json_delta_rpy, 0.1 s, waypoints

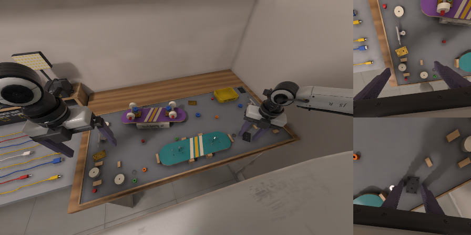R 342 -428 823, 0 0 -100, -64 -77 0, 50. L 400 200 947, 0 0 -100, 0 -100 0, 128. Base. Camera 142 -21 1348, 59 -17 -79, -28 -96 0

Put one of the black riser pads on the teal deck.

{"right": {"position": {"x": -0.1, "y": -0.2, "z": -2.6}, "rotation": {"roll": -0.3, "pitch": 0.0, "yaw": 0.0}, "grip": 0.18}, "left": {"position": {"x": 0.0, "y": 0.0, "z": 0.1}}, "base": {"forward": 0.2, "left": 0.0, "turn_left": 0.0}}
